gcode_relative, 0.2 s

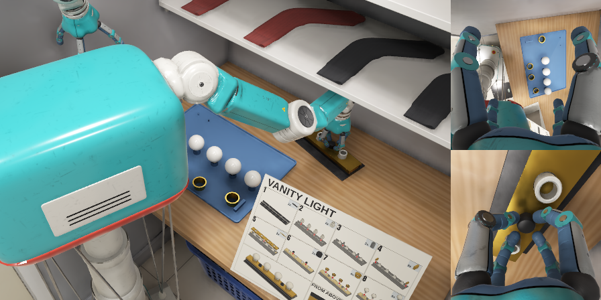R 19 -790 55, -2 0 -100, -21 -98 0, 28, tips 0 -20 122, 21 0 122, 0 22 123, -20 0 122. L 272 -141 510, 32 -19 -93, 78 -50 37, 126, tips 0 73 123, 73 0 123, 0 -73 123, -73 0 123. Base. Camera -698 70 1157, 58 -36 -73, -51 -86 2

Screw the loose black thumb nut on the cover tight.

T1 G91 G1 X-0.3 Y-0.7 Z0.0 A0.5 B-0.2 C21.9 S28.8
T1 M100 (thumb) 0.0 -1.2 1.1
T1 M100 (ring) 0.1 0.0 1.0
